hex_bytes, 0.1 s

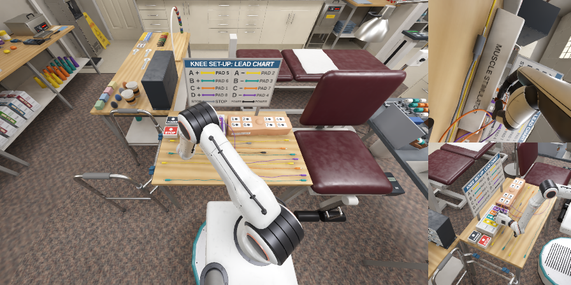R -12 778 689, 83 26 50, -49 -9 86, 0, tips 26 54 155, 28 79 157, 9 65 89, -14 61 79, -32 60 72. Base. Head 0 54. Camera 864, 0 81 58, 100 0 0

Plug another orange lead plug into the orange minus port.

7D280B7E9800800800FFF800800800800800800800800800800800800800800800800800800800800
